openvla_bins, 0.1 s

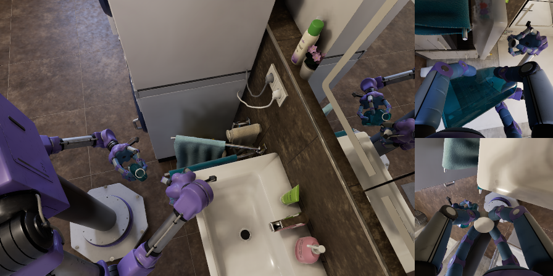R -124 192 1052, -34 4 94, -40 90 -18, 33, tips 0 -25 177, 26 0 177, 0 28 179, -28 0 178. L -338 160 1249, 71 59 -39, 47 -81 -35, 62, tips 0 41 177, 39 4 177, -2 -41 178, -39 -8 177. Camera 1958, 7 -42 -91

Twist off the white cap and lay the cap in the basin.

149 134 126 117 138 153 24 128 128 128 128 128 128 127 129 129 128 128 128 124 126 135 129 130 102 62 128 128 128 128 128 128 128 128 128 128 128 128
